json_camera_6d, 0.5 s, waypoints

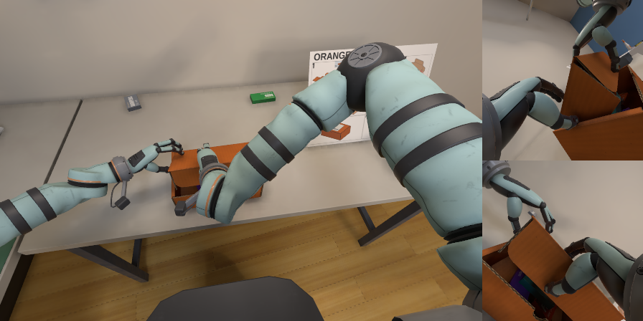R -88 19 564, -11 26 96, -23 -95 23, 56, tips 12 5 104, 18 74 105, 3 73 105. L -180 -1 600, 62 14 77, -49 84 24, 40, tips 15 -15 105, 17 -66 106, 4 -71 105. Base. Head -8 49. Camera 586, 1 -60 -80
{"right": {"position": [-0.088, 0.019, 0.564], "rotation": [-0.967, 0.199, -0.159, -0.231, -0.946, 0.226], "gripper": 0.056, "thumb": [0.012, 0.005, 0.104], "index": [0.018, 0.074, 0.105], "middle": [0.003, 0.073, 0.105]}, "left": {"position": [-0.180, -0.001, 0.600], "rotation": [0.612, 0.528, -0.589, -0.489, 0.838, 0.242], "gripper": 0.040, "thumb": [0.015, -0.015, 0.105], "index": [0.017, -0.066, 0.106], "middle": [0.004, -0.071, 0.105]}, "base": [0.000, 0.000, 0.000], "head": [-0.148, 0.847]}

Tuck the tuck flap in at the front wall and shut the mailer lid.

{"right": {"position": [-0.086, 0.033, 0.572], "rotation": [-0.967, 0.198, -0.161, -0.226, -0.956, 0.185], "gripper": 0.042, "thumb": [0.013, 0.008, 0.104], "index": [0.018, 0.071, 0.105], "middle": [0.003, 0.072, 0.106]}, "left": {"position": [-0.178, 0.000, 0.604], "rotation": [0.612, 0.528, -0.589, -0.489, 0.838, 0.244], "gripper": 0.063, "thumb": [0.011, 0.003, 0.104], "index": [0.018, -0.073, 0.105], "middle": [0.004, -0.072, 0.105]}, "base": [0.000, 0.000, 0.000], "head": [-0.148, 0.847]}
